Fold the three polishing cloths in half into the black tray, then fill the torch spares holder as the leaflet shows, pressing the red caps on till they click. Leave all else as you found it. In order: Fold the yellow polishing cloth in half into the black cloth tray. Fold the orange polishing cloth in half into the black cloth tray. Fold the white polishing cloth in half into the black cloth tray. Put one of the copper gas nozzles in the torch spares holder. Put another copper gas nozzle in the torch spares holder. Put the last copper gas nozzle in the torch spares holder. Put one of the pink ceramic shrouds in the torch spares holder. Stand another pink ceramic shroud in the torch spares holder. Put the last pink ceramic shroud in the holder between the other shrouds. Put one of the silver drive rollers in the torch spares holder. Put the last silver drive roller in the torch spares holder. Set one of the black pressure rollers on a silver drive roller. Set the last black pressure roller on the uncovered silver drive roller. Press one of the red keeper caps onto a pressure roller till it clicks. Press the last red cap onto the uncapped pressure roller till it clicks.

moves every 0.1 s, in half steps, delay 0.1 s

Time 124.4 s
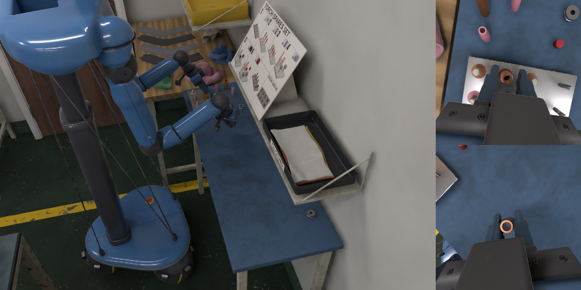C543 R502783593517587546594499466022e424755530 L473785663546588512525500403032e375756625

R477496548 L502482504498496506500
R477496550 L506490508500496506500
R475498550 L510494514500496506500
R475498550 L514494518498496504500
R475498550 L516496522498496504500
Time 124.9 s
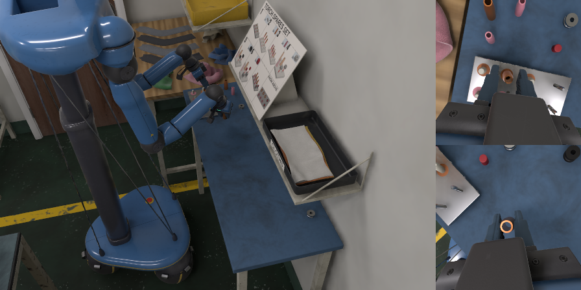C543 R495783607517587547594500467022e424754533 L474780665540591513529501404032e382755628

R475498548 L520496524498496506500
R475498548 L522496526498496506500
R477498548 L524496528498496506500
R477498550 L524498526498496504500
R477500550 L524498526498496504500
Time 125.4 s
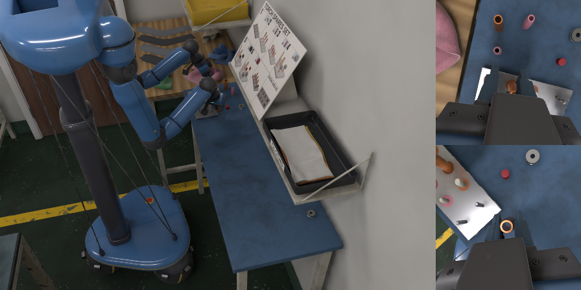C543 R488782621517587547594500467022e425754537 L480780672535593512533500406032e392754633

R475498550 L524500524498496504500
R475500548 L526500522498498504500
R477502548 L526504522498498504500
R479504548 L528508522498496506500
R479508548 L530514522
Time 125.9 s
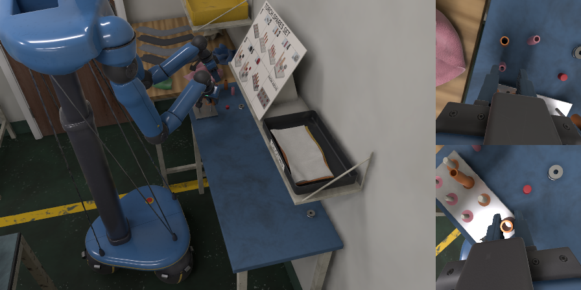C543 R482783635517587547594500467022e427752544 L487780679531594511536500407032e401751638

R479510550 L532516522500496504500
R477512550 L534520524498496504500
R478510546 L534520522498496504500
R484508536 L524516518
R490506524 L516510510
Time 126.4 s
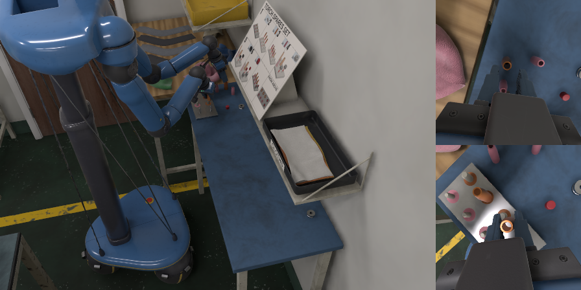C543 R476786648517587547594499467022e428750552 L496785685526596511539500408032e411746643

R494502510 L508504504500500500500
hold
hold
hold
R500500500 L500500500
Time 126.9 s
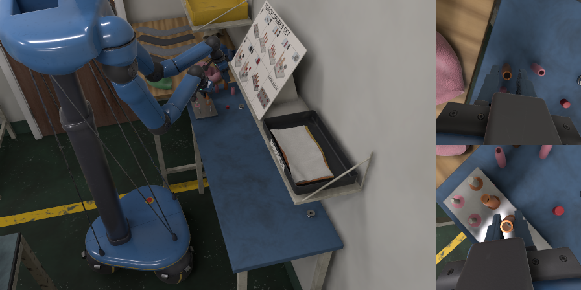C543 R475787651517586547594500467022e428749554 L498787686525596511540500408032e413745644

R500502500 L500502502
hold
R500504498 L500504500
R500506498 L500508500
R500506500 L498510500
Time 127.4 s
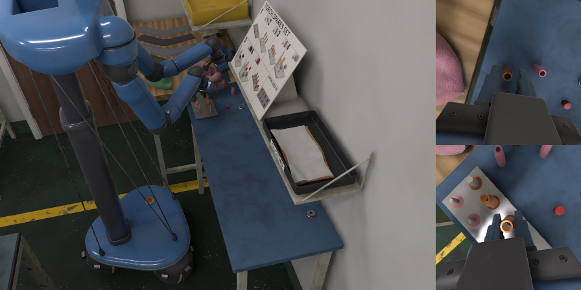C543 R475788651517587547594500467022e428749554 L498788687525596511540500408032e413745644

R500504500 L498510500
R498504500 L500510500
R498506500 L500510498
R500506500 L500510498
R500506500 L498510500
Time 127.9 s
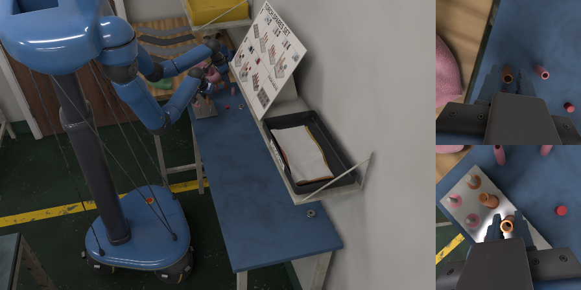C543 R475790652517587547594500467022e428749553 L498791686525596511540500408032e413745644

R500506500 L500510500
R500506500 L500510500
R500504498 L500510500
R500504498 L498510500
R500506500 L500508500
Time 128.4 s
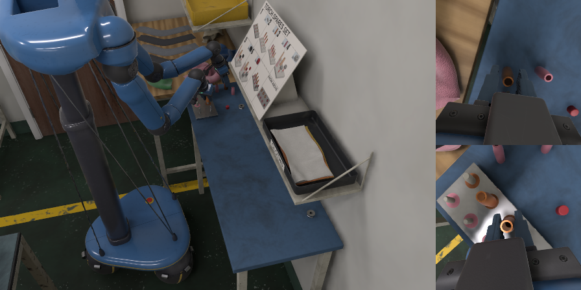C543 R475791651517586547594500467022e428750553 L498794686525596511540500408032e413745644

R500506500 L500508500
R500504500 L500510500
R498506500 L498510498
R498506500 L500508500
R500506500 L500510500
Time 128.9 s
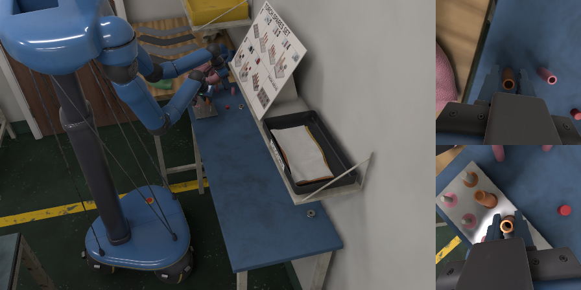C543 R475793652517587547594500467022e428750553 L498796686525596511540500408032e412746644

R500506500 L500510500
R500504500 L500510500
L500504500
hold
hold
hold
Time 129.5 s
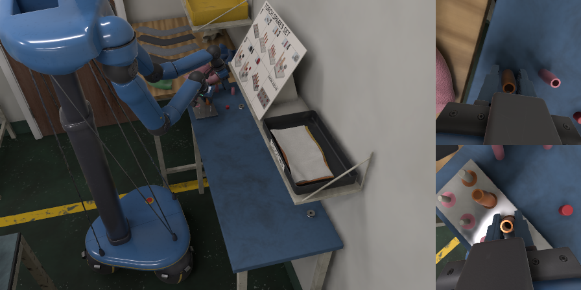C543 R475794652517586547594500467022e428750553 L498799687525596511540500408032e412746644

R500500498500500500510 L500500500500500500468
hold
hold
hold
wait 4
R496478496 L500486500
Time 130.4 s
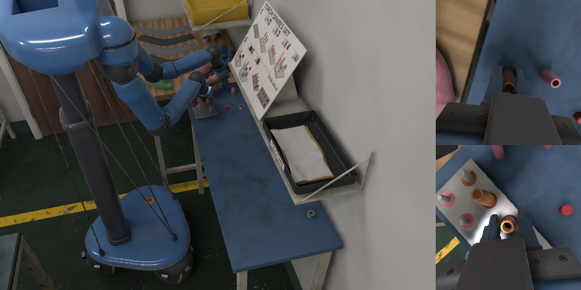C543 R475795651517586547594500467032e428750553 L498799687525596511540500408020e412746644

R492458492 L498472500
R494448482 L498462498
R500450472 L498460498
R512466458500504500500 L498464498
R523482446500508500500 L496472498
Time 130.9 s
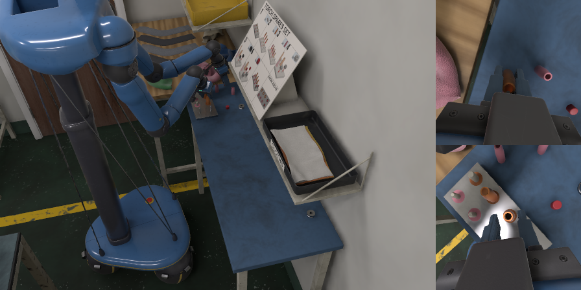C543 R474784648517586547594500467032e427750551 L498791686526596511540500408020e412745644

R535492432500512502500 L494478498
R541494424500516502500 L492482498
R543496418500518500500 L490486496
R543496418500518500500 L488490496
R539498422500518500500 L488494498
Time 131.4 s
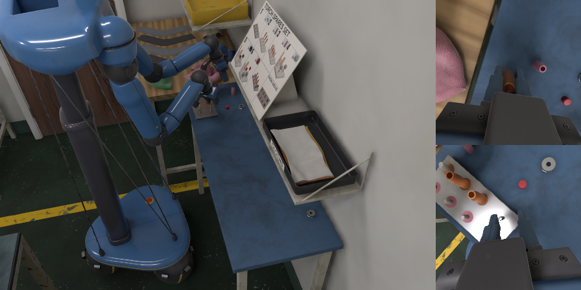C543 R483781628522586545590500456032e425753540 L496786686525596511539500408020e412746644

R537500424500518500500 L490496498
R535502426498518500500 L492498496
R535502424498518500500 L490498496
R535502424500520498500 L490498496
R535502422500520498500 L490498498
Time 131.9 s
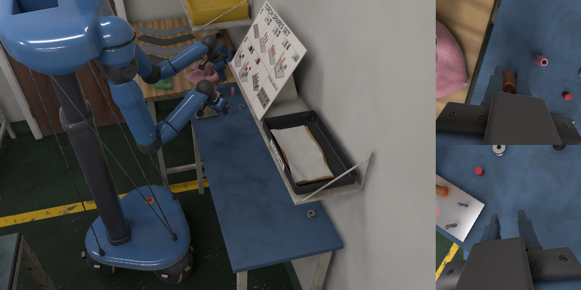C543 R494781607529587541581501441032e421755531 L494785685525596511539500408020e410747643

R533502422498520500500 L488498496
R533500422498522500500 L488498496
R533502422500522500500 L488498496
R535504422500522500500 L488498496
R535504420500522500500 L488498496
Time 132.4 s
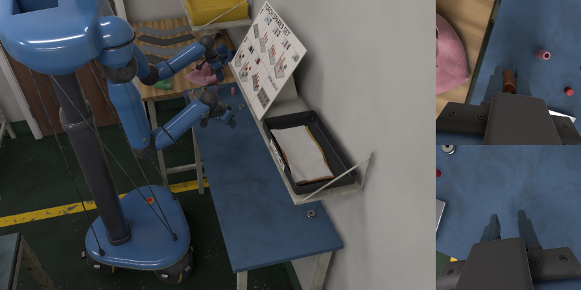C543 R503782585536587534568501426032e416756526 L490784684525596511540500408020e407748642

R533504420498522498500 L488498496
R533504424498522498500 L488498496
R533504426500522500500 L486498494
R535506424500520500500 L486498494
R535506426498520500500 L486500496
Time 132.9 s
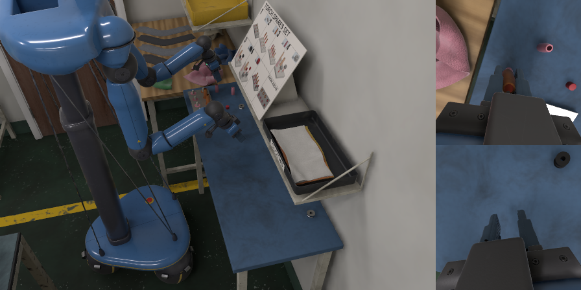C543 R512783564543586526551501414032e414756525 L487784683525596511540500408020e404749641

R535506430498520500500 L484500494
R535504432500518500500 L484500494
R535506432500518500500 L484498494
R537508434500518500500 L482498494
R539506436498516498500 L482500494
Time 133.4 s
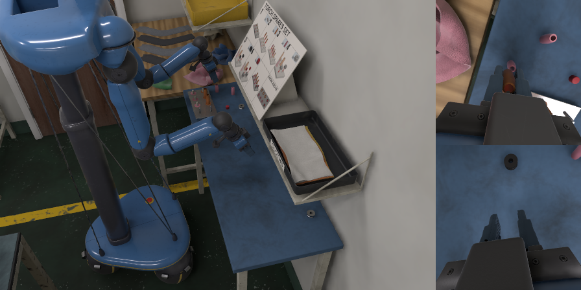C543 R522785544546587518535501406032e418755525 L483784682525596511540500408020e401751639

R541508440498514500500 L480500492
R547514441500514500500 L474500490
R553520441500514500500 L470500490
R561524443498514500500 L466502488
R567526449498514498500 L466504486
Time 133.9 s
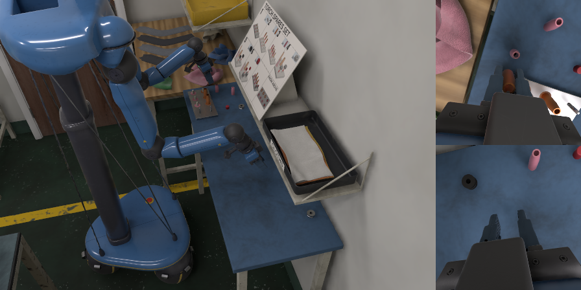C543 R535789527548587512522501402032e428754523 L476784679526596511539500408020e395753636

R568526463500510498500 L470504488
R568526477500506500500 L476504492
R570524491 L484508496
R570520501 L492510498
R556514507 L496510498
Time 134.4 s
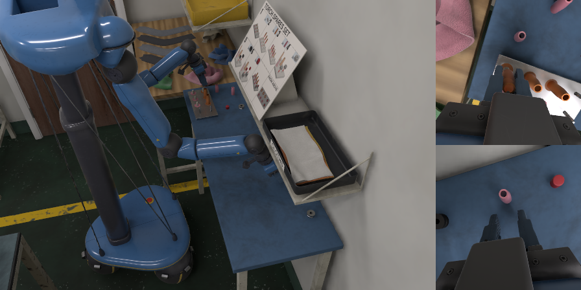C543 R554796518549587507514500401032e445750521 L469786677526596511540500408020e388754633

R538508510 L498506498
R518502508 L498502500
hold
R498498500
hold
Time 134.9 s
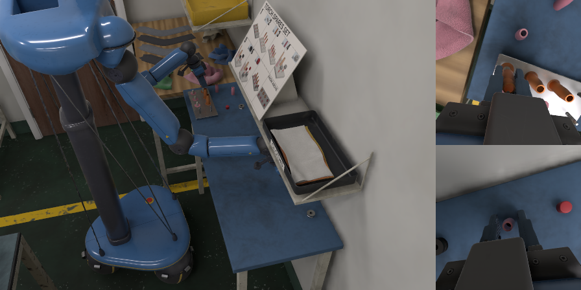C543 R563798519549587507514500401032e454746521 L468787677525596511540500408020e387754632

hold
L502502500
hold
L500504500
L500508500
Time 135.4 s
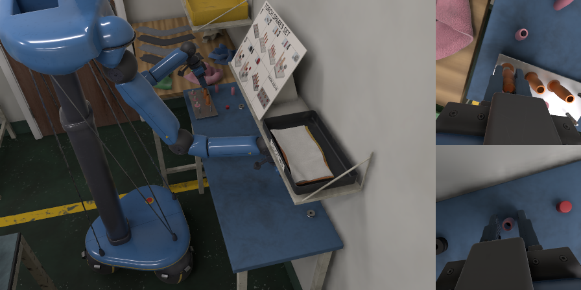C543 R563799519550587507514500401032e454746521 L469788677525596511540500408020e387754632

L500510500
L500510500
L500510500
L498510500
L498510500
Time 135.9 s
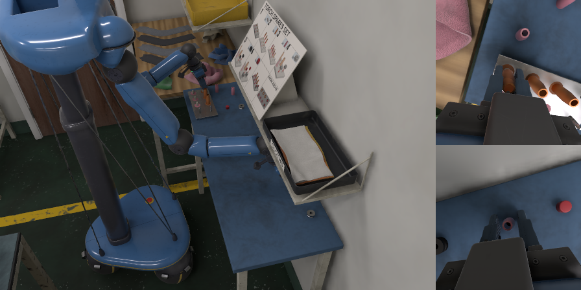C543 R563798519550587507514500401032e454746521 L469790677525596511540500408020e387755632

L500510500
L500510500
L500510500
L500508500
L500508500
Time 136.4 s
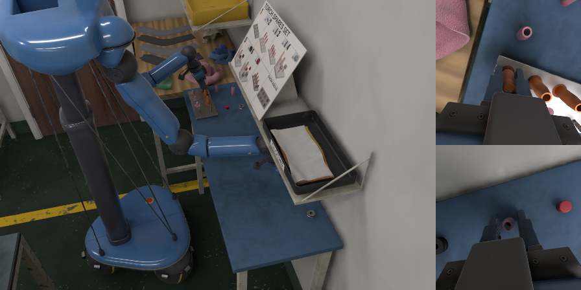C543 R563798519550587507514500401032e454746521 L469794677525596511540500408020e386755632

hold
hold
L498500498
hold
R500500500500502500468 L500498500500500500512
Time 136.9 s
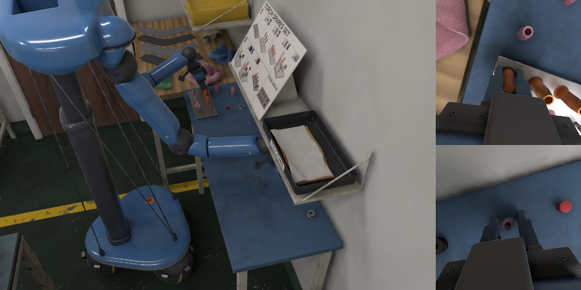C543 R563798519550587507514500401032e454746521 L469795677525596511540500408020e386755631

L500498500
R500498500500500500500
hold
hold
hold
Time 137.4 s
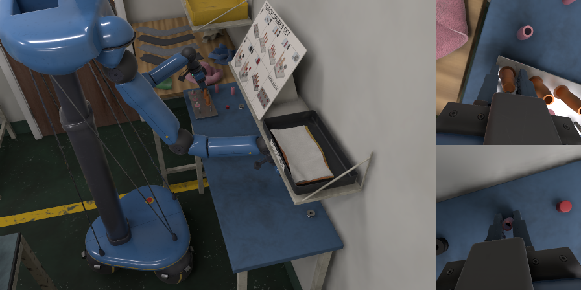C543 R563798519550587507513500401018e454746521 L469795677525596511540500408032e386755631

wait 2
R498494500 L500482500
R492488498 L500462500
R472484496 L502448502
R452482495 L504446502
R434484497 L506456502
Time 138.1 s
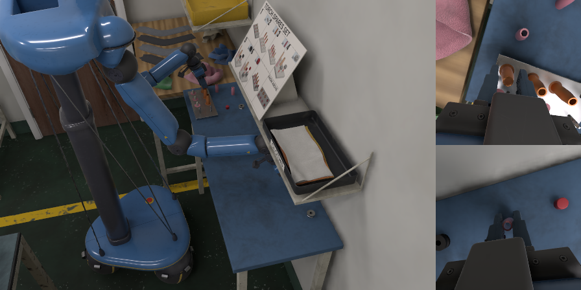C543 R560796519550587507513500401018e451747521 L469788677525596511539500408032e387754632

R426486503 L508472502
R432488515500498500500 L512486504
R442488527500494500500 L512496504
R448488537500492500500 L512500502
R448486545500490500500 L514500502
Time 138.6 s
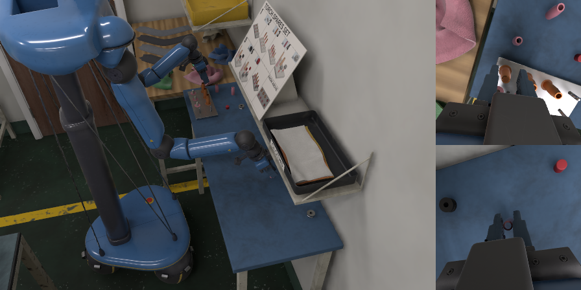C543 R542792522550586508515500401017e434753523 L471781678525596511540500408032e392754635

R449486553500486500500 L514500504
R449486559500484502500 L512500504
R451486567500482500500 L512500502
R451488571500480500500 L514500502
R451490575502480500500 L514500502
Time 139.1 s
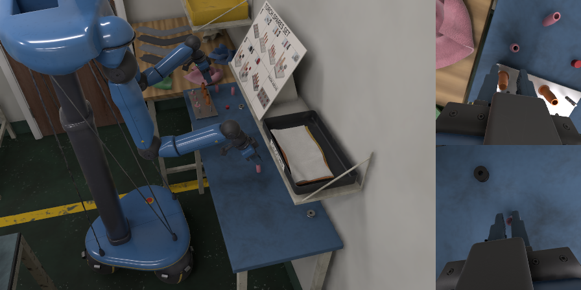C543 R528788537548586514528500404007e422755525 L475781678525596511540500408032e395753636

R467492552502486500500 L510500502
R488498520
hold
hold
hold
